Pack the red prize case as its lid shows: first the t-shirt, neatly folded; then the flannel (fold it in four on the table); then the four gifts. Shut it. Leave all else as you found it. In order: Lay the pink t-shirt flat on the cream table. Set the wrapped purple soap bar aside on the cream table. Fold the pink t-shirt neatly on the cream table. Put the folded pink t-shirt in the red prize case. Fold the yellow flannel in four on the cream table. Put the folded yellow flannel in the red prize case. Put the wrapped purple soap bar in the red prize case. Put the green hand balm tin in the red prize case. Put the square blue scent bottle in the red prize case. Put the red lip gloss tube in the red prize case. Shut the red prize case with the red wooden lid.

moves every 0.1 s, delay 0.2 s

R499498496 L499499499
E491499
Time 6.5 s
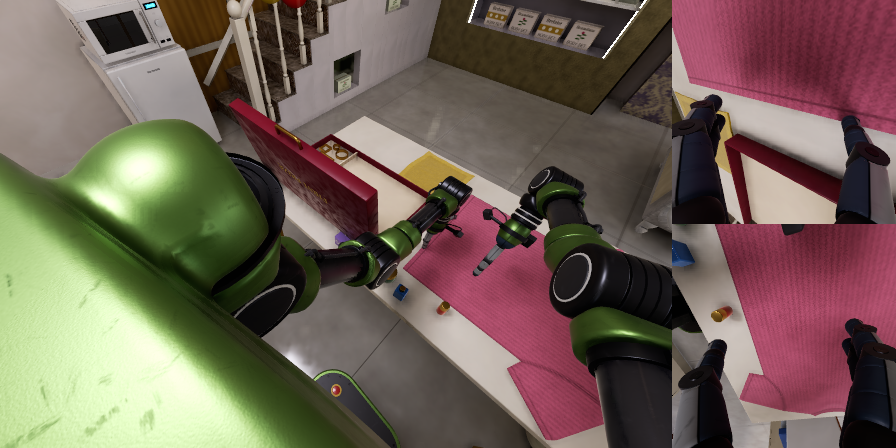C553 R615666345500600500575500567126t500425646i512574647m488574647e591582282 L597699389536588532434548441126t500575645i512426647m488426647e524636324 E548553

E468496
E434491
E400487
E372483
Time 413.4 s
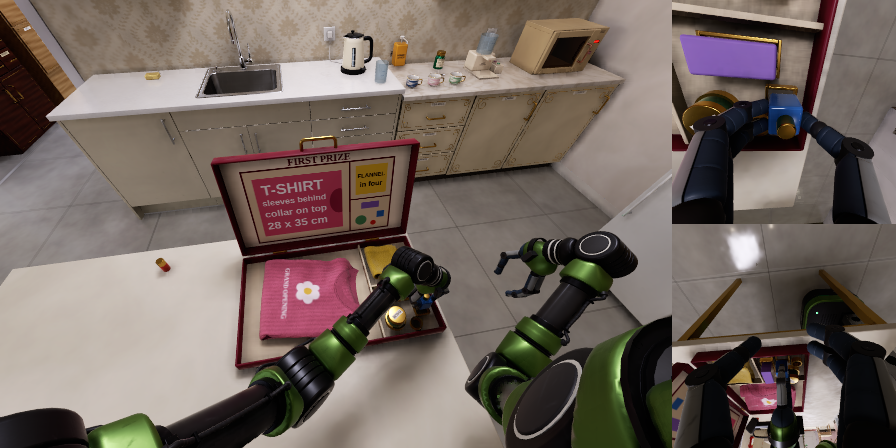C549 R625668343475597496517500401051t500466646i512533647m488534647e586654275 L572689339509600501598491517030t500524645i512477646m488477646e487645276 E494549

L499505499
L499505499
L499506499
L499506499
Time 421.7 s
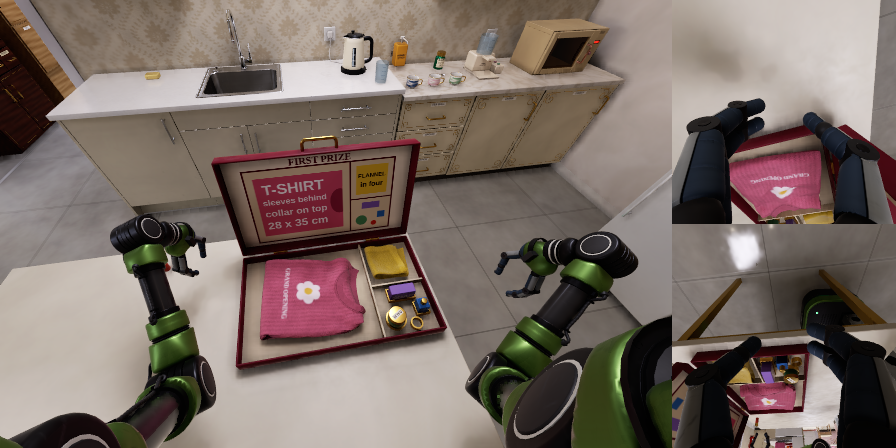C549 R625668343475597496517500401051t500466646i512533647m488534647e587654275 L397674362502600501521499598042t500530645i512471647m488471647e429652275 E494549

L453502512500493501500
L456503512500494501500
L459503512500495501500
L462503512500496501500
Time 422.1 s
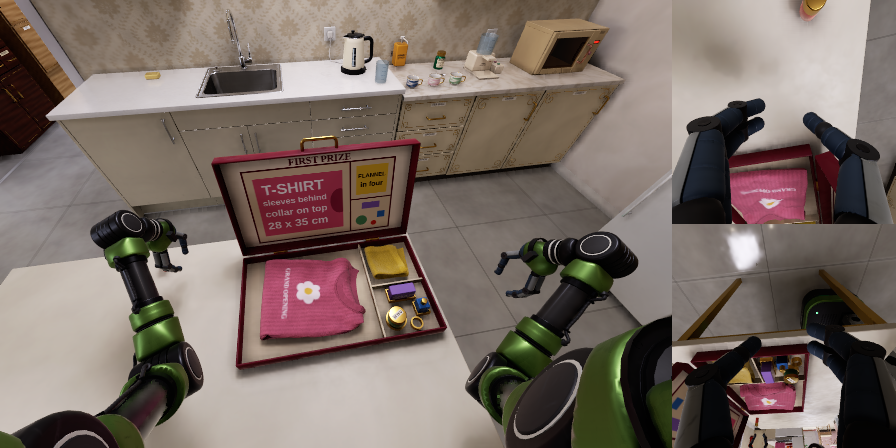C549 R625668343475597496517500401051t500466646i512533647m488534647e587654275 L382675366501600500512499599042t500530645i512471647m488471647e423648280 E494549

L464503512500496501500
L467504512
L469504511
L471504511
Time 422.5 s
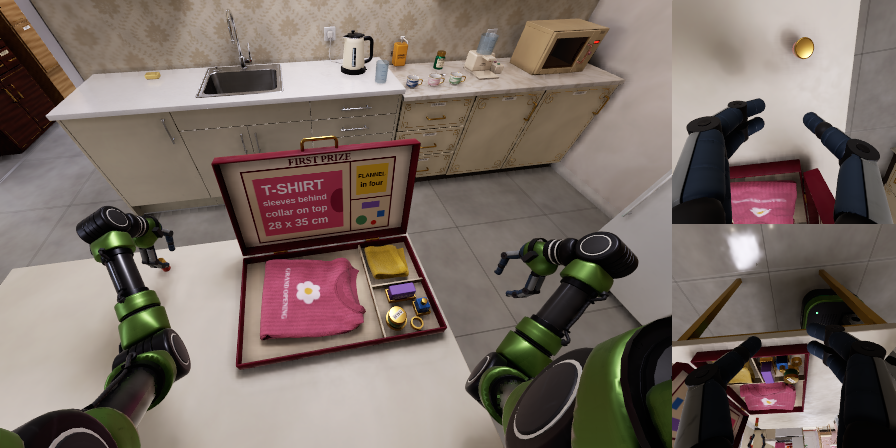C549 R625668343475597496517500401051t500466646i512533647m488534647e587654275 L370676370500600500507500600042t500530645i512471647m488471647e416643284 E494549

L474505510
L477506509
L480508508
L484510506
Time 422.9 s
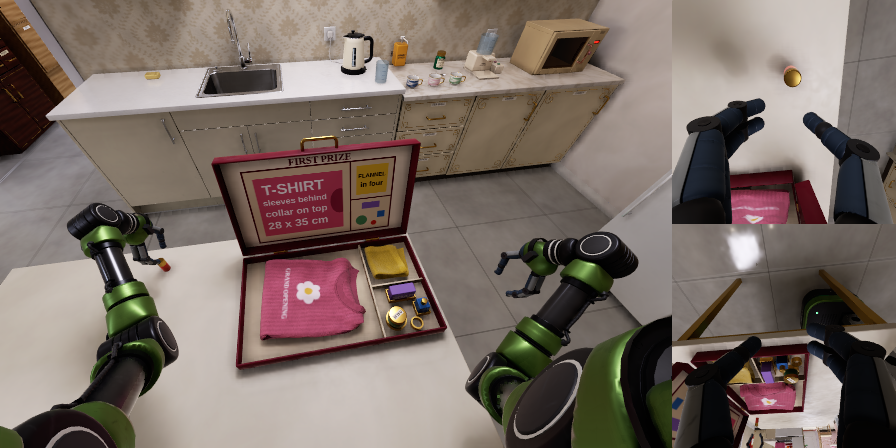C549 R625668343475597496517500401051t500466646i512533647m488534647e587654275 L361677374500600500506500600042t500530645i512471647m488471647e411638289 E494549

L488512504
L492512503
L495511502
L497508501
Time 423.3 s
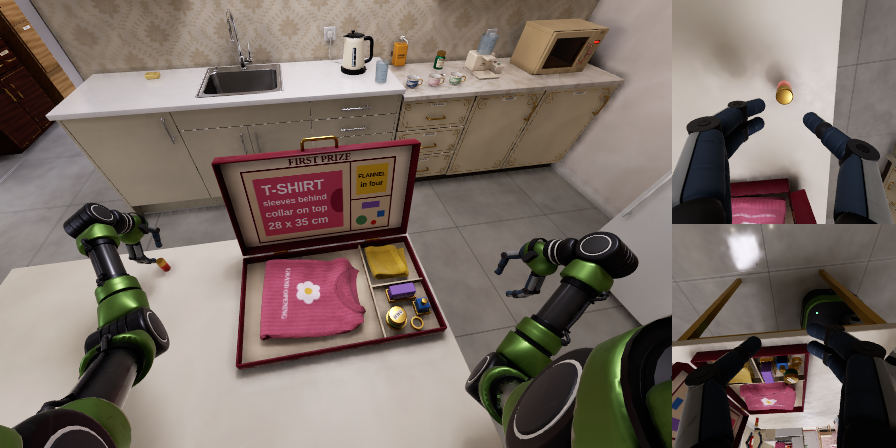C549 R625668343475597496517500401051t500466646i512533647m488534647e587654275 L355681376500600500506500600042t500530645i512471647m488471647e407633291 E494549

L499506500
hold
hold
L500500499
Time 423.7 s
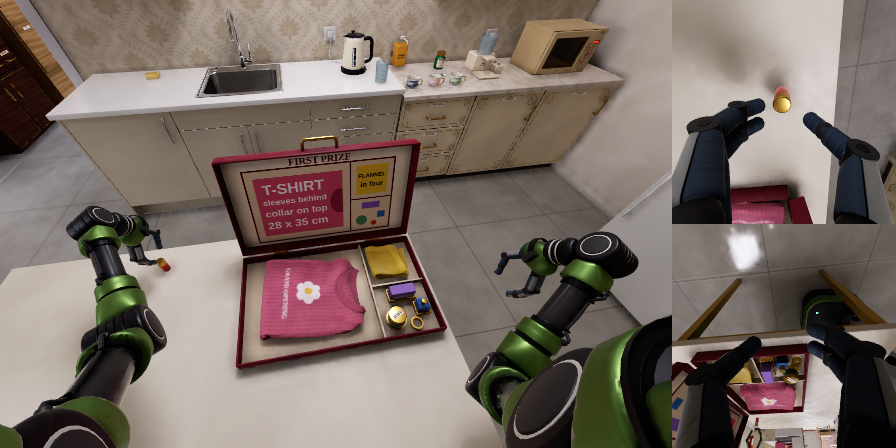C549 R625668343475597496517500401051t500466646i512533647m488534647e587654275 L354684377500600500506500600042t500530645i512471647m488471647e407633292 E494549

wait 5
L501499499
hold
hold
L501499499
hold
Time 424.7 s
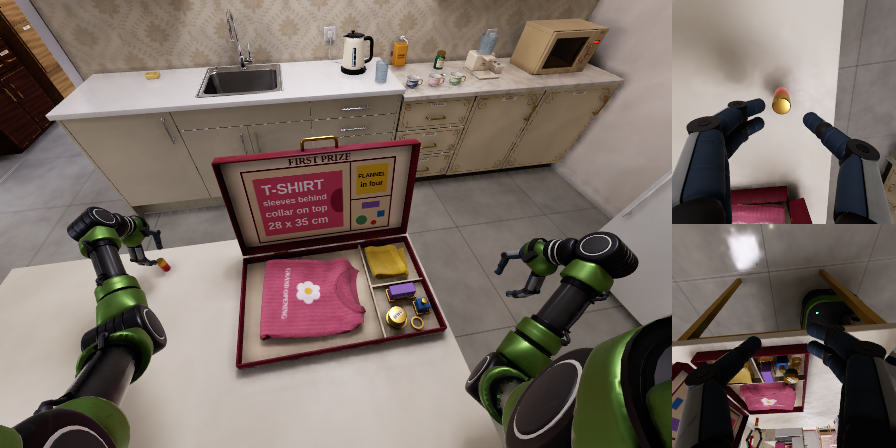C549 R625668343475597496517500401051t500466646i512533647m488534647e587654275 L354684377500600500506500600042t500530645i512471647m488471647e407633292 E494549

hold
L501502499
L501506499
L501509499
L500511499
L500511499
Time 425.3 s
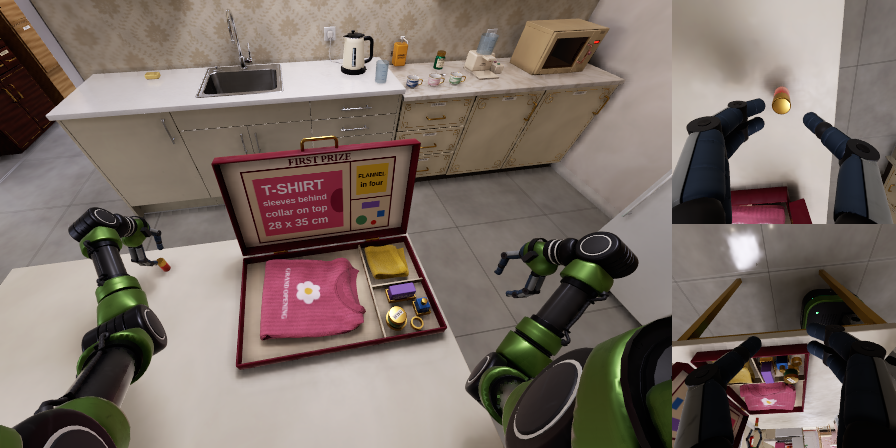C549 R625668343475597496517500401051t500466646i512533647m488534647e587654275 L354685377500600500506500600042t500530645i512471647m488471647e407633292 E494549

L500511499
L500510498
L500510498
L500510499
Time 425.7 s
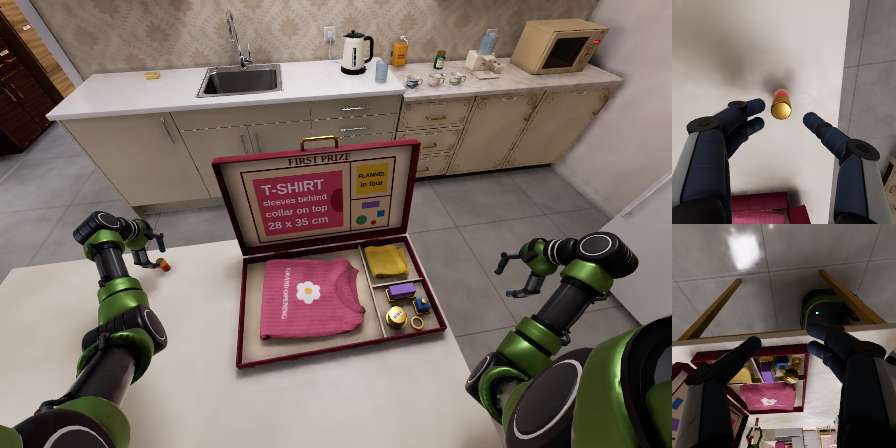C549 R625668343475597496517500401051t500466646i512533647m488534647e587654275 L354689377500600500506500600042t500530645i512471647m488471647e407633291 E494549

L501511499
L501511499
L501510499
L500508499
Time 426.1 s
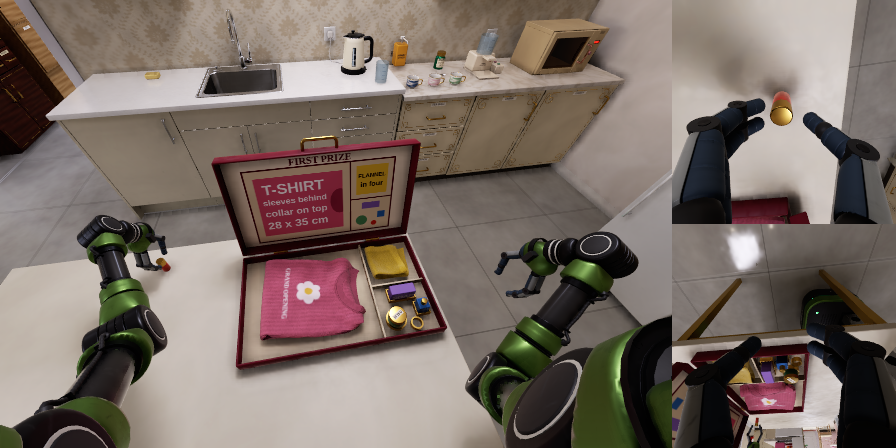C549 R625668343475597496517500401051t500466646i512533647m488534647e587654275 L354693377500600500506500600042t500530645i512471647m488471647e407633291 E494549

L500504499
hold
hold
hold
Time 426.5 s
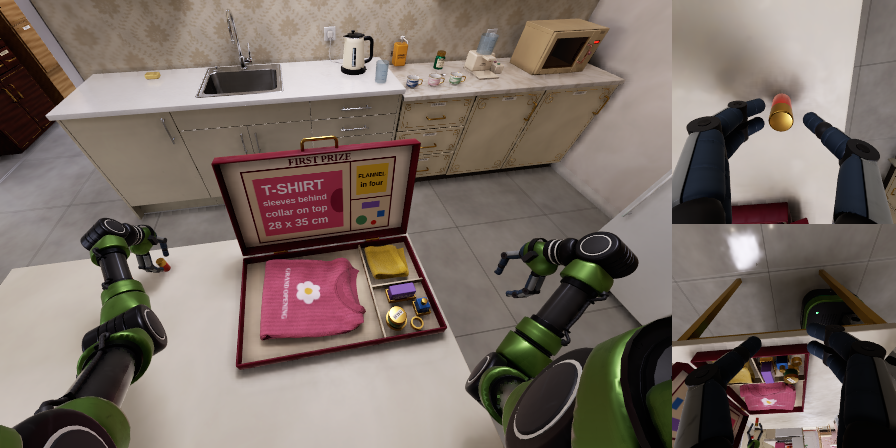C549 R625668343475597496517500401051t500466646i512533647m488534647e587654275 L354695377500600500506500600042t500530645i512471647m488471647e407633291 E494549

Lt500495500i500505500m500506500
hold
Lt500495500i500505500m500506500
Lt500495500i500505500m500506500
Lt500495500i500505500m500506500
Lt500495500i500505500m500506500
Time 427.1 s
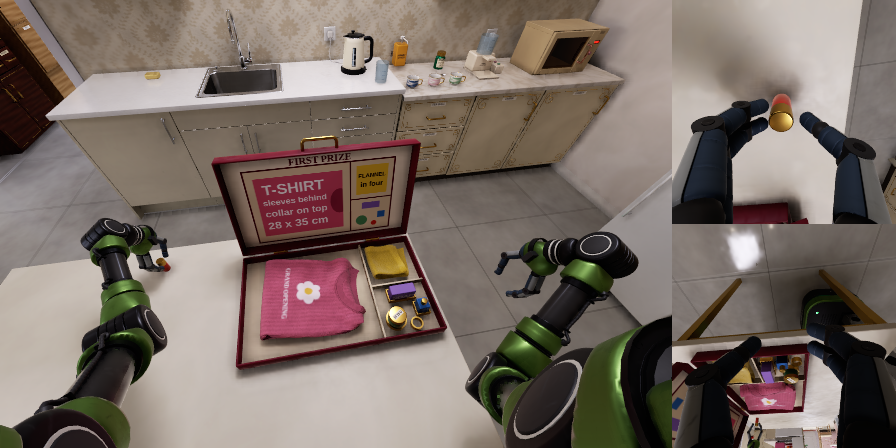C549 R625668343475597496517500401051t500466646i512533647m488534647e587654275 L354695377500600500506500600033t500526645i512476647m488476647e407633291 E494549

Lt500495500i500505500m500506500
Lt500495500i500505500m500506500
Lt500495500i500505500m500506500
Lt500499499i500501499m500502499
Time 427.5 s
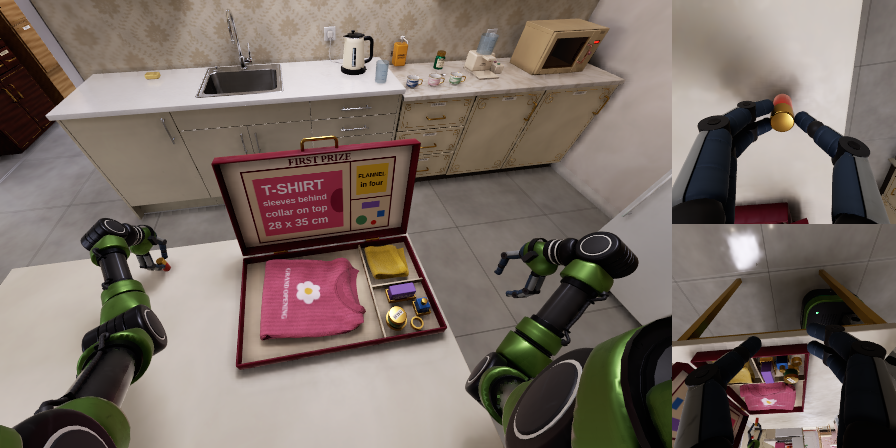C549 R625668343475597496517500401051t500466646i512533647m488534647e587654275 L354695377500600500506500600020t500520646i512481647m488483647e407633291 E494549

Lt500496498i500503498m500504498
Lt500492497i500505498m500506497
Lt500491497i500507498m500507497
hold
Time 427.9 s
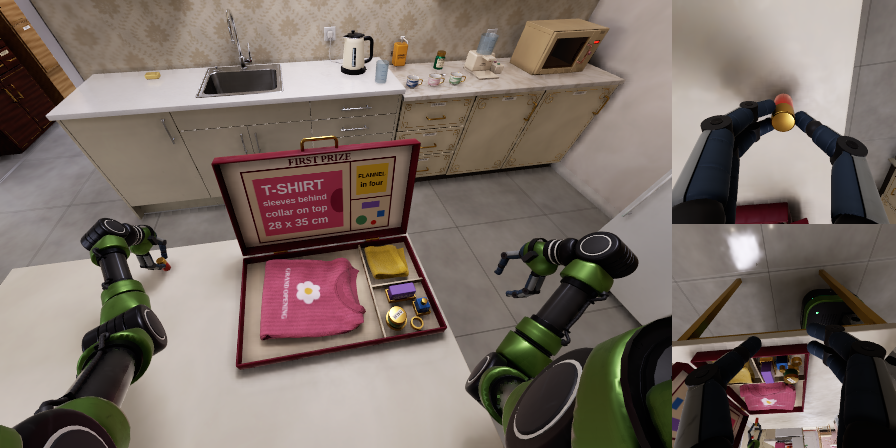C549 R625668343475597496517500401051t500466646i512533647m488534647e587654275 L354695377500600500506500600019t500519646i512482647m488484647e407633292 E494549

hold
hold
hold
hold
hold
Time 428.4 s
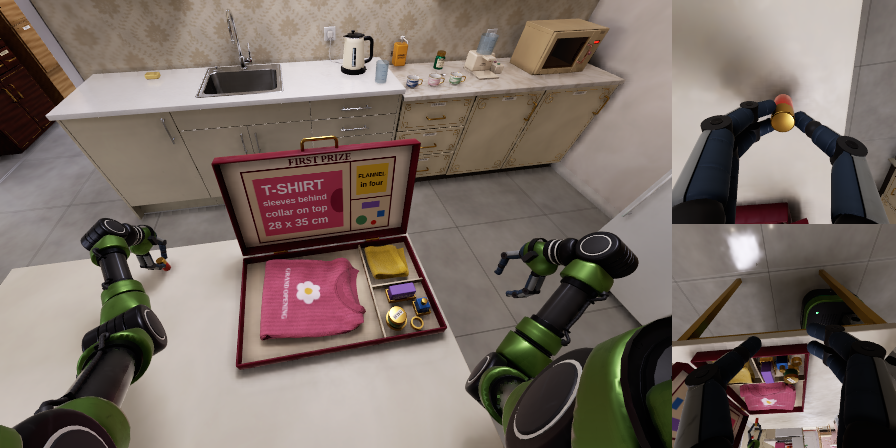C549 R625668343475597496517500401051t500466646i512533647m488534647e587654275 L354695377500600500506500600017t500518645i512483646m488485647e407633291 E494549

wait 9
L500497499
L500494499
L501490499
L501485498
L502479497
L503474496
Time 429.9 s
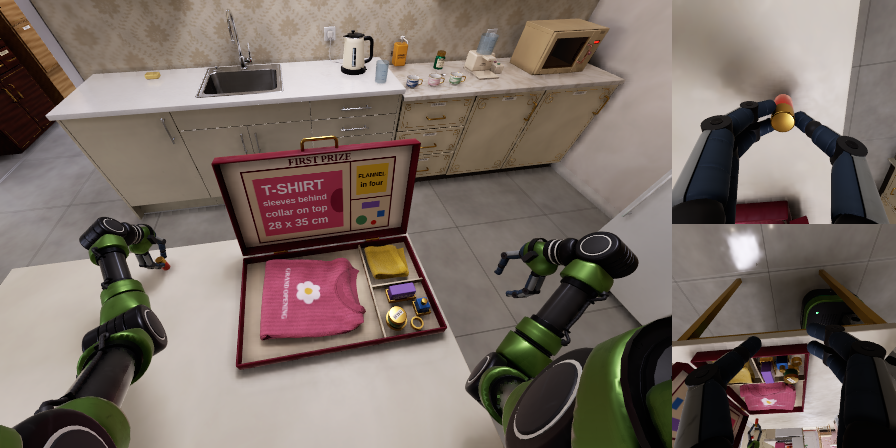C549 R625668343475597496517500401051t500466646i512533647m488534647e587654275 L354693377500600500506500600017t500518645i512483646m488485647e407633291 E494549

L507470493
L514469489500501499500
L524471483500502499500
L533473478500504500500
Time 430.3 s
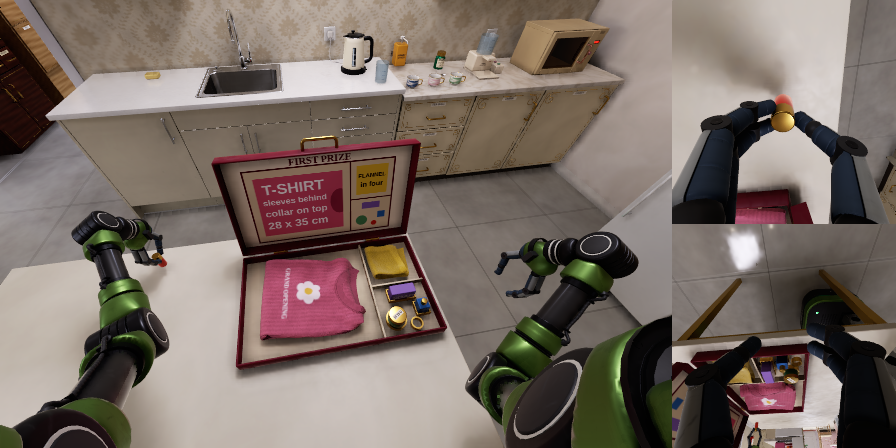C549 R625668343475597496517500401051t500466646i512533647m488534647e587654275 L356685376500600500506500600017t500518645i512483646m488485647e408635290 E494549

L542477473500506500500
L549479470500508500500
L555481469499510500500
L559484469499511499500
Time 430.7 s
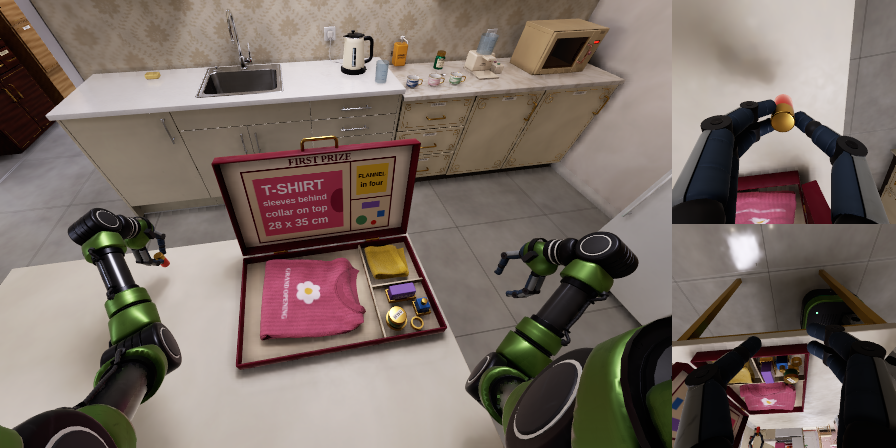C549 R625668343475597496517500401051t500466646i512533647m488534647e587654275 L365678370500600501510499599017t500518645i512483646m488485647e413641286 E494549

L562487471499512499500
L564490474500512499500
L566491477500513499500
L567493479500514500500
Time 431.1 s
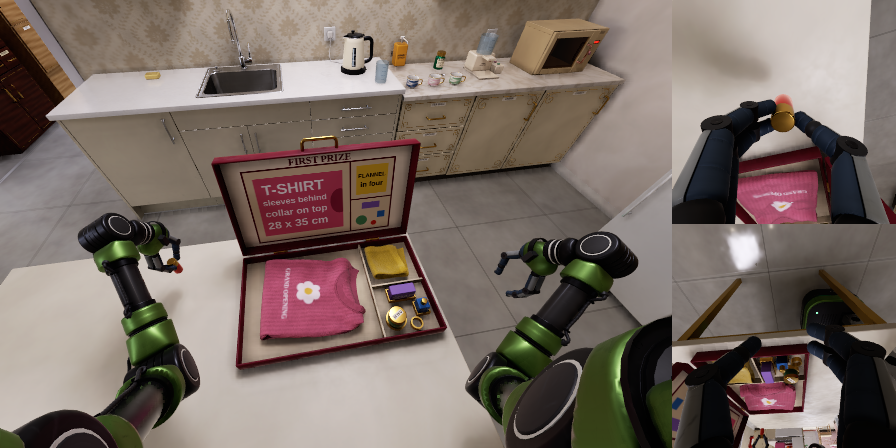C549 R625668343475597496517500401051t500466646i512533647m488534647e587654275 L382673361500600500521500598017t500518645i512483646m488485647e422649278 E494549

L567493481499515500500
L567495481499516500500
L567495482499516499500
L567495483500516499500
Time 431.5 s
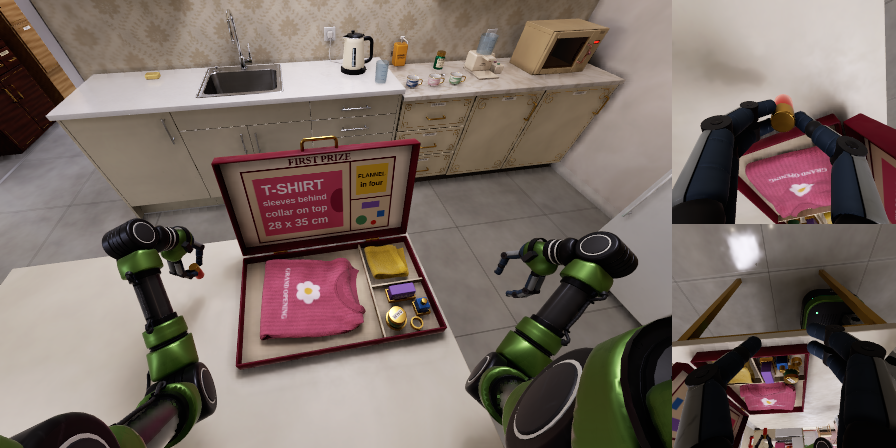C549 R625668343475597496517500401051t500466646i512533647m488534647e587654275 L403671355499600500535500594017t500518645i512483646m488485647e431654271 E494549

L567495483500516499500
L567496483500517499500
L568496484500517499500
L568496484500517499500
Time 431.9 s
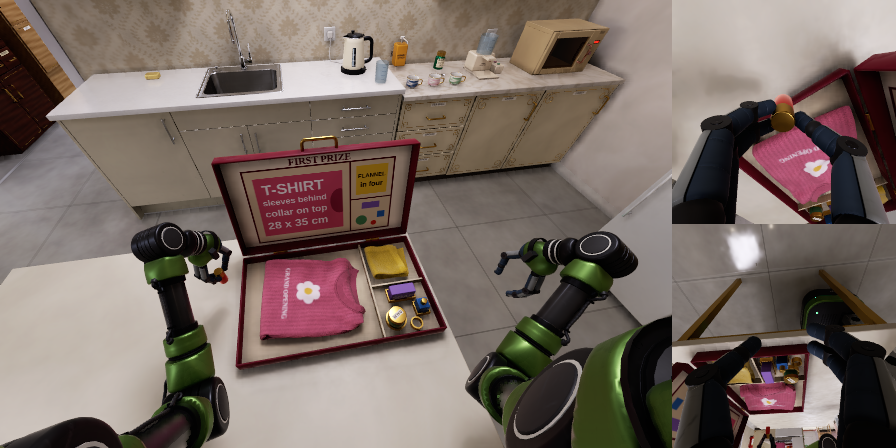C549 R625668343475597496517500401051t500466646i512533647m488534647e587654275 L423670351500600500550500587017t500518645i512483646m488485647e438657266 E494549

L568497484500518499500
L567497484500518499500
L567498485500518499500
L567498485500518499500
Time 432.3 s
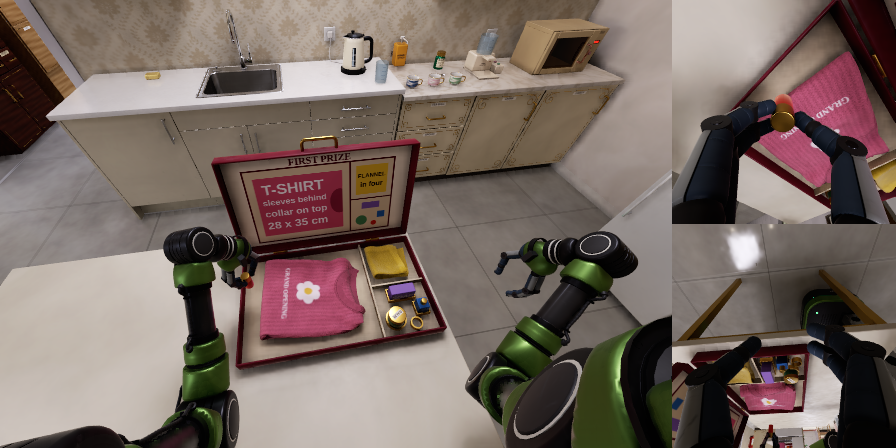C549 R625668343475597496517500401051t500466646i512533647m488534647e587654275 L443669346500600500565500576017t500518645i512483646m488485647e444659261 E494549

L567499485500517500500
L567499484500517500500
L567499485500517500500
L568500485500517499500
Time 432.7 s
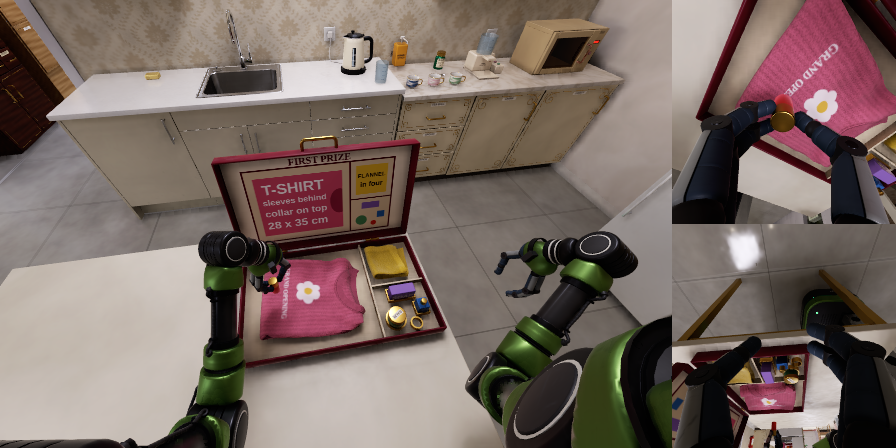C549 R625668343475597496517500401051t500466646i512533647m488534647e587654276 L464668342500600500578500563017t500518645i512483646m488485647e449660259 E494549

L568500486500517499500
L568500486500516499500
L567499486500516499500
L567500486500515499500
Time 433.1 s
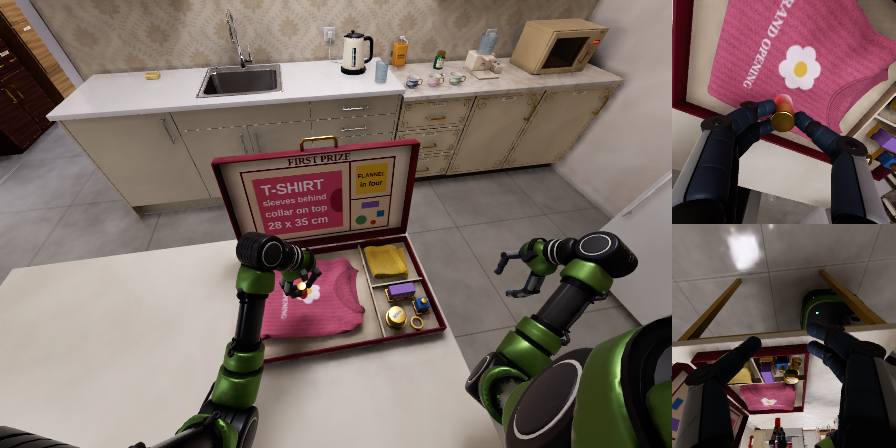C549 R625668343475597496517500401051t500466646i512533647m488534647e586654276 L484669338499600500588500548017t500518645i512483646m488485647e453660259 E494549

L566500486500514499500
L565500487500513499500
L563500487500512499500
L561500488500512499500
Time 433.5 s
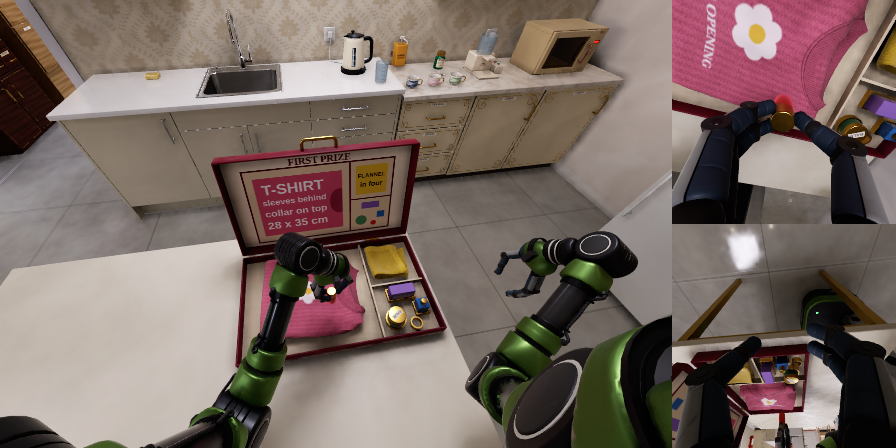C549 R625668343475597496517500401051t500466646i512533647m488534647e586654276 L505669334500600500594500534017t500518645i512483646m488485647e458659261 E494549

L558500488500511499500
L556500489500510499500
L553501490500508499500
L551501491500507499500
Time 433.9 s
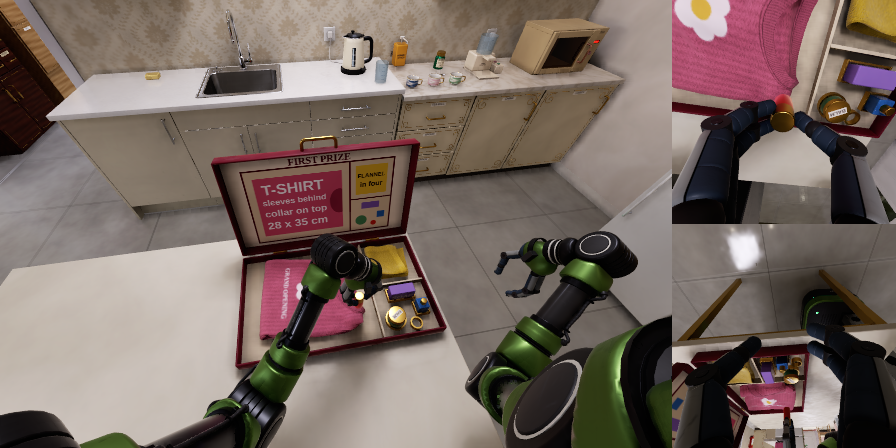C549 R625668343475597496517500401051t500466646i512533647m488534647e586654275 L523669331500600500598500522017t500518645i512483646m488485647e465657264 E494549

L549501492500507500500
L547501493500506500500
L545503493
L542505494
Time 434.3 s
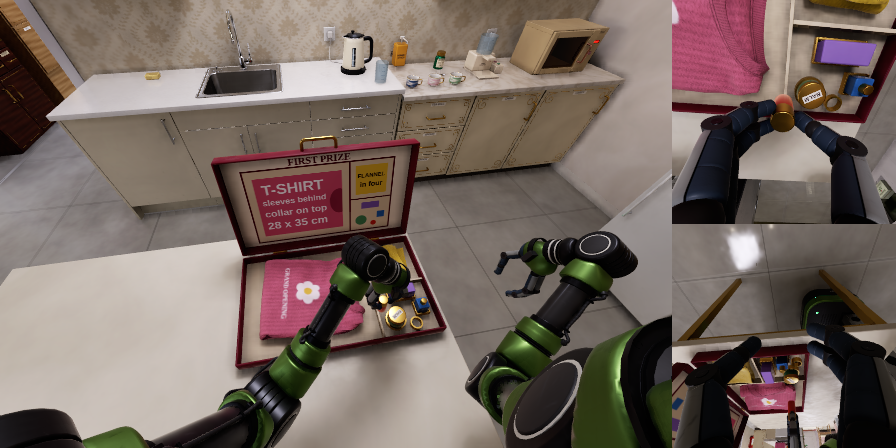C549 R625668343475597496517500401051t500466646i512533647m488534647e586654276 L539670329500600500599500514017t500518645i512483646m488485647e472655267 E494549

L539506495500501499500
L537507495
L534508495
L531510496
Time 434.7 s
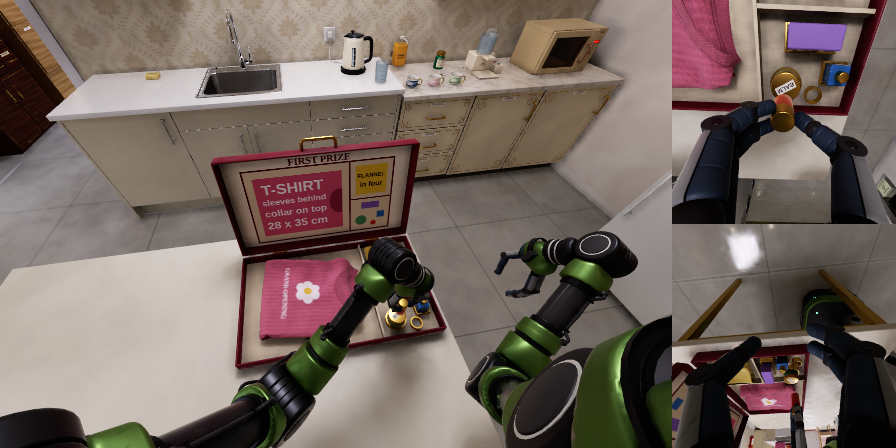C549 R625668343475597496517500401051t500466646i512533647m488534647e586654275 L552671327499600500599501512017t500518645i512483646m488485647e478652269 E494549

L527512497
L522515498
L517517499
L512518499
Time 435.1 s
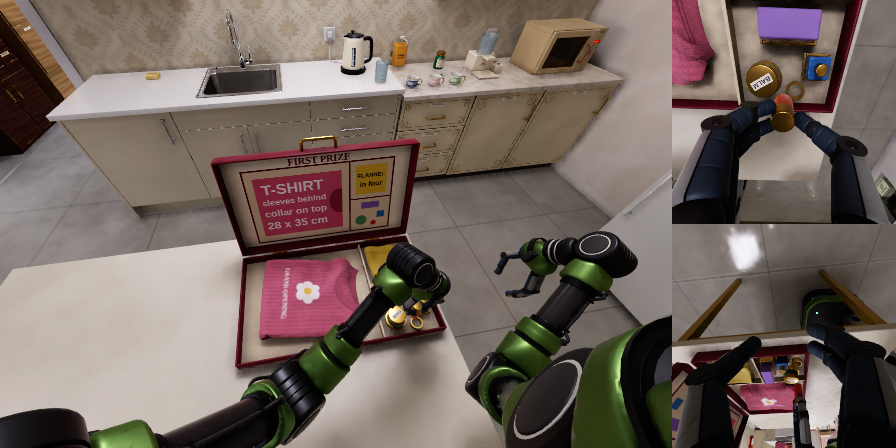C549 R625668343475597496517500401051t500466646i512533647m488534647e586654275 L561675327500600500599500511017t500518645i512483646m488485647e483649270 E494549

L507519499
L504518499
L502516499
L501513499
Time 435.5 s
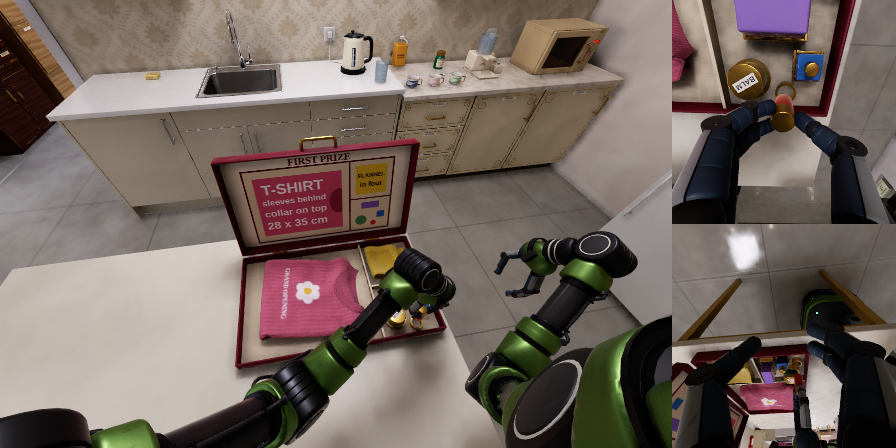C549 R625668343475597496517500401051t500466646i512533647m488534647e586654275 L565680327500600500599500511017t500518645i512483646m488485647e485649270 E494549

L500509499
L500507499
hold
hold
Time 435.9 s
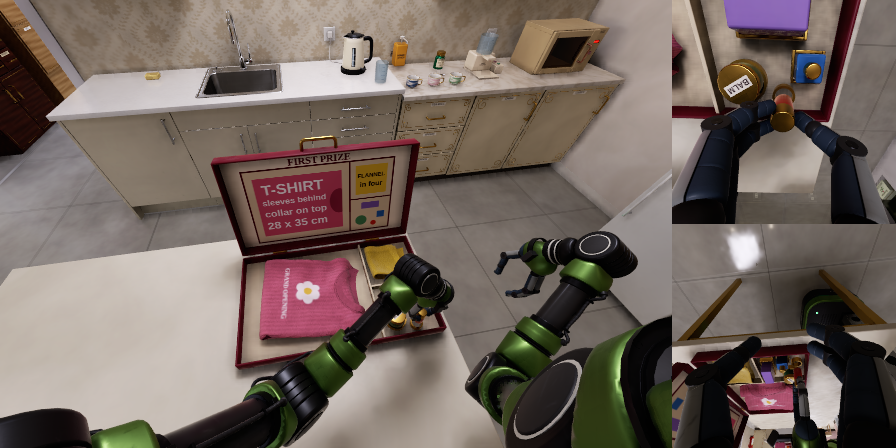C549 R625668343475597496517500401051t500466646i512533647m488534647e586654275 L566684327500600500599500511017t500518645i512483646m488485647e485649270 E494549

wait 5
L498499500
hold
Lm500505499
hold
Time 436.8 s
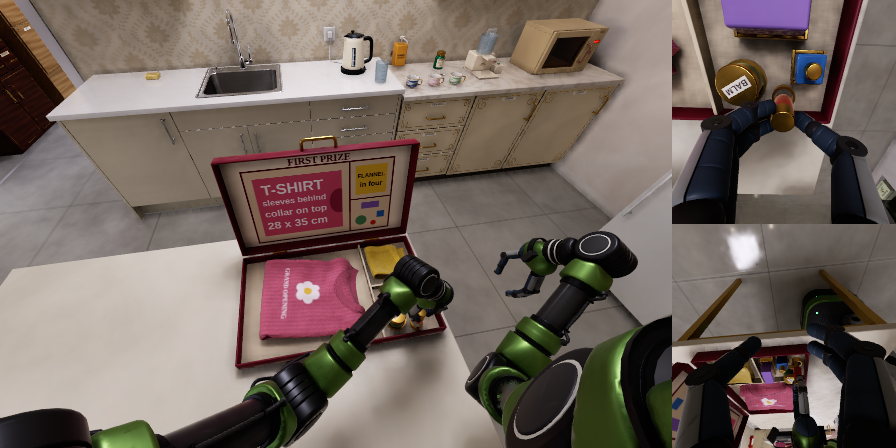C549 R625668343475597496517500401051t500466646i512533647m488534647e586654275 L566685327500600500599500511017t500518645i512483646m488485647e484649270 E494549

hold
L499500499
L499501499
L499502499
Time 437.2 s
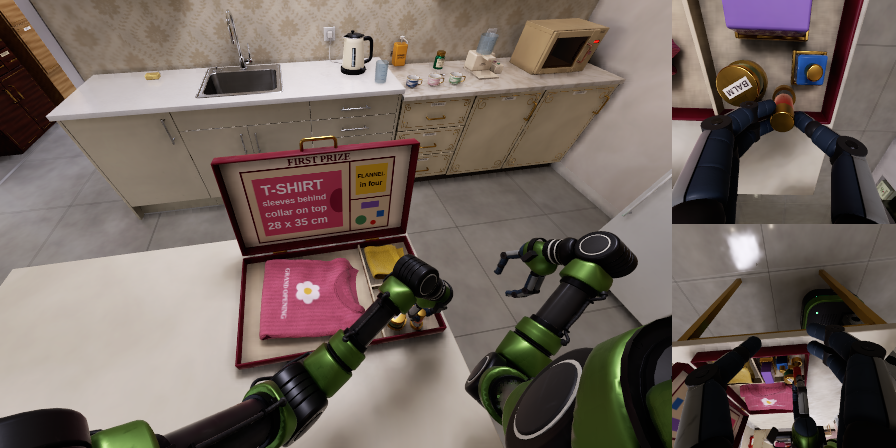C549 R625668343475597496517500401051t500466646i512533647m488534647e586654275 L566685327500600500599500511017t500518645i512483646m488484647e484649270 E494549

L499503500
L499503500
L499503500
L499504499
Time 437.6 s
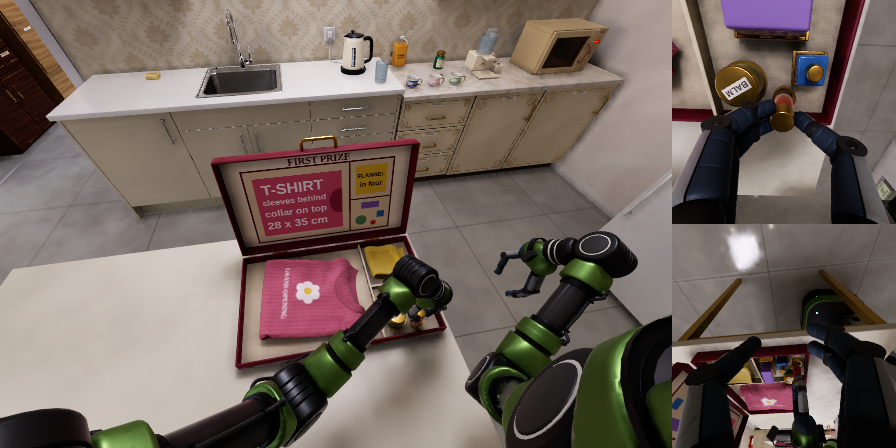C549 R625668343475597496517500401051t500466646i512533647m488534647e586654275 L566686327500600500599500511017t500518645i512483646m488484647e484649270 E494549

L499504499
L499505499
L499505499t500492497m500507497
L499506499
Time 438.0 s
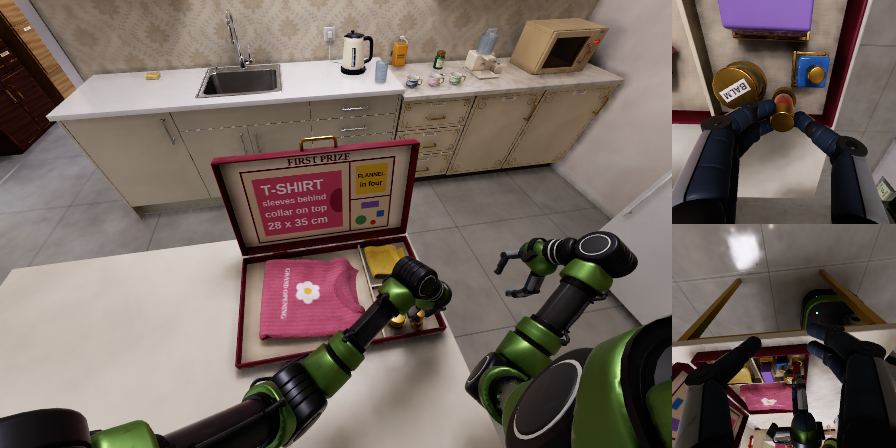C549 R625668343475597496517500401051t500466646i512533647m488534647e586654275 L566688327500600500599500511017t500518645i512483646m488484647e484649269 E494549

L499506499
hold
hold
hold
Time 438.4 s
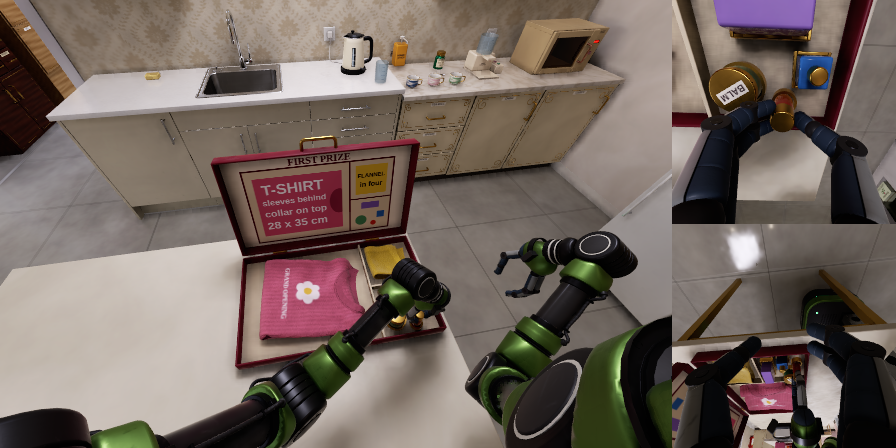C549 R625668343475597496517500401051t500466646i512533647m488534647e586654275 L566689327500600500599500511017t500518645i512483646m488485647e484649269 E494549

hold
L499501499
L499502499
L499503499
L499503499
